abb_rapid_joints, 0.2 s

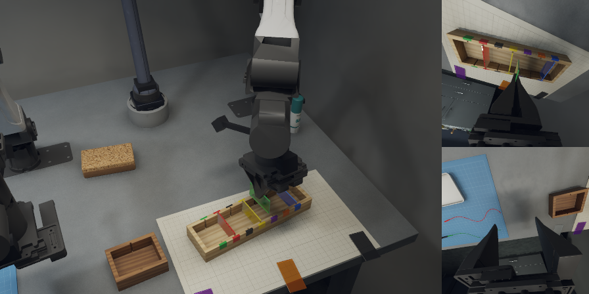R joints 0 25 75 80 87 -3, 397 -293 114, -1 5 -100, -5 100 5, 75. L joints 29 23 86 58 97 38, 401 100 73, 25 -1 -97, -15 99 -5, 1. Camera 871 -175 656, -69 29 -66, 39 92 0
T_ROB_R: MoveAbsJ [0.1,24.9,75.1,80.4,87.2,-2.7], vmax, fine, tool0;
T_ROB_R: g_MoveTo 75.0;
T_ROB_L: MoveAbsJ [29.3,23.0,86.2,57.9,96.6,37.8], vmax, fine, tool0;
T_ROB_L: g_MoveTo 1.0;

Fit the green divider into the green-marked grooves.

T_ROB_L: MoveAbsJ [33.6,29.1,76.3,60.2,97.5,41.3], vmax, fine, tool0;
T_ROB_L: g_MoveTo 0.0;
